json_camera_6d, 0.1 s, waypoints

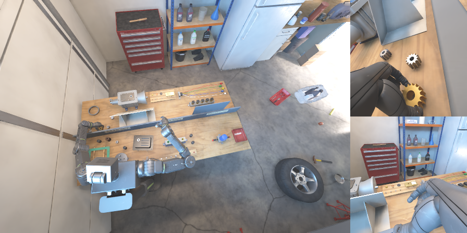R -138 36 1159, -60 3 80, 43 -83 35, 30, tips 13 10 104, 12 69 105, 5 36 62, -8 34 55, -18 33 50. L -830 134 1447, -5 56 82, -71 56 -43, 25, tips 13 -12 104, 12 -62 105, 5 -38 54, -9 -35 48, -18 -34 44. Base. Camera 1447, 4 -37 -93
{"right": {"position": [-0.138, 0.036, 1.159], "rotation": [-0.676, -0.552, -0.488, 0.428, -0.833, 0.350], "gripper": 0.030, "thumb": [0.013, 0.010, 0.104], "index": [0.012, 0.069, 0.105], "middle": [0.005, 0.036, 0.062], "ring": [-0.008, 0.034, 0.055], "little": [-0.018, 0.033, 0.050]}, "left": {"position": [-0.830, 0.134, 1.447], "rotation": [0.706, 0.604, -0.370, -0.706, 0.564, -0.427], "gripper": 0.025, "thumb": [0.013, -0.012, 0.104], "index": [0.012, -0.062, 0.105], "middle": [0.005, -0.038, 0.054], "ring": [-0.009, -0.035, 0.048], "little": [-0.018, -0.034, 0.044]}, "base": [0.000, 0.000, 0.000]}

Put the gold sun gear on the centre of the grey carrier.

{"right": {"position": [-0.138, 0.035, 1.159], "rotation": [-0.674, -0.551, -0.493, 0.427, -0.834, 0.348], "gripper": 0.030, "thumb": [0.012, 0.010, 0.104], "index": [0.012, 0.068, 0.105], "middle": [0.005, 0.036, 0.063], "ring": [-0.008, 0.034, 0.055], "little": [-0.018, 0.033, 0.050]}, "left": {"position": [-0.830, 0.127, 1.429], "rotation": [0.706, 0.604, -0.370, -0.706, 0.564, -0.428], "gripper": 0.009, "thumb": [0.013, -0.020, 0.103], "index": [0.013, -0.055, 0.104], "middle": [0.005, -0.038, 0.054], "ring": [-0.009, -0.035, 0.048], "little": [-0.018, -0.035, 0.044]}, "base": [0.000, -0.001, 0.000]}
